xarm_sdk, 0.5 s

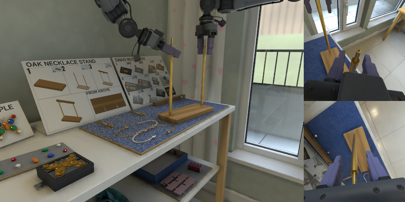R 170 -161 1095, 0 0 -100, -97 25 0, 50. L 171 58 1091, -54 -71 -45, -79 61 -2, 40. Base. Camera -369 731 1108, 69 -69 -24, -71 -71 0
right.set_servo_cartesian([169.9, -160.7, 1094.9, 180.0, 0.2, -104.6])
right.set_gripper_position(455)
left.set_servo_cartesian([170.6, 57.9, 1091.0, -177.7, -63.0, -129.8])
left.set_gripper_position(360)
base.move(0.0, 0.0, 0.0)

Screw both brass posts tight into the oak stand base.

right.set_servo_cartesian([169.9, -160.7, 1094.9, 179.9, 0.1, -104.7])
left.set_servo_cartesian([171.5, 59.7, 1093.4, -178.2, -44.4, -134.6])
base.move(0.1, 0.1, 0.0)
